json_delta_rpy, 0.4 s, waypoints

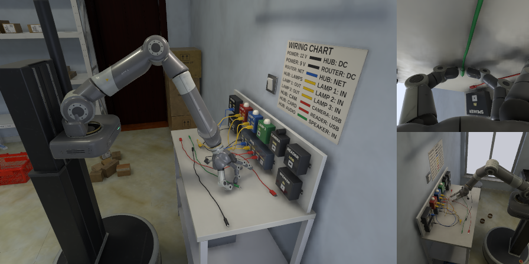R 702 -86 6, 41 -28 -87, 63 78 4, 15, tips 0 -21 157, 30 129 153, 0 18 160, -30 124 157. Camera 507 -860 671, 4 89 -45, 100 -4 -1

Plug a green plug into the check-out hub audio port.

{"arm": {"position": {"x": 0.6, "y": 0.9, "z": -4.4}, "rotation": {"roll": -0.2, "pitch": 0.1, "yaw": 0.1}, "grip": 0.06, "thumb": {"thumb_x": 0.0, "thumb_y": -1.2, "thumb_z": 1.0}, "index": {"index_x": 0.0, "index_y": -4.5, "index_z": 4.3}, "middle": {"middle_x": 0.0, "middle_y": -7.9, "middle_z": -0.2}, "ring": {"ring_x": 0.0, "ring_y": 0.3, "ring_z": -0.3}}}
